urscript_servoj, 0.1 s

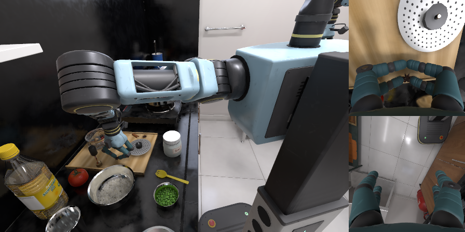R joints 24 126 -10 116 -53 91 105, 332 -401 337, 0 0 -100, 0 100 0, 112, tips 19 -66 131, 19 66 131, -19 66 131, -19 -66 131. L joints 54 117 -92 112 -87 52 -125, 230 547 32, 0 0 -100, -49 -87 0, 0, tips 19 6 108, 19 -7 108, -19 -14 109, -19 14 109. Torso joints 733. Base. Camera -300 404 535, 83 -16 -54, -22 -97 -5
servoj([0.4181, 2.1987, -0.1685, 2.0225, -0.9217, 1.5858, 1.8384]) # right
rq_move(0) # right
set_thumb([0.019, -0.066, 0.131]) # right
set_index([0.019, 0.066, 0.131]) # right
set_middle([-0.019, 0.066, 0.131]) # right
set_ring([-0.019, -0.066, 0.131]) # right
servoj([0.9364, 2.0348, -1.5993, 1.9555, -1.5227, 0.9085, -2.1816]) # left
rq_move(255) # left
set_thumb([0.019, 0.006, 0.108]) # left
set_index([0.019, -0.007, 0.108]) # left
set_middle([-0.019, -0.014, 0.109]) # left
set_ring([-0.019, 0.014, 0.109]) # left
set_torso([0.733])
set_base([0.000, 0.000, 0.0000])

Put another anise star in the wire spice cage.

servoj([0.9569, 2.1072, -1.4842, 1.9833, -1.4542, 1.0387, -2.2189]) # left
set_thumb([0.019, 0.006, 0.107]) # left
set_index([0.019, -0.006, 0.108]) # left
set_middle([-0.019, -0.012, 0.108]) # left
set_ring([-0.019, 0.012, 0.108]) # left
set_base([0.000, 0.000, -0.0001])
